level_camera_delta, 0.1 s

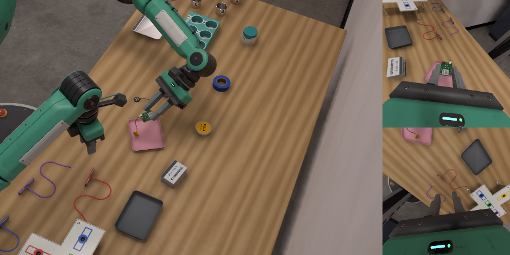R -163 1113 750, 0 100 0, 55 0 -84, 30. L -8 1216 944, -66 62 -43, -55 -1 84, 29. Camera 2127, 7 80 59, 100 -9 0

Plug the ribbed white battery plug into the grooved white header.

R500500500 L507521504500500500486
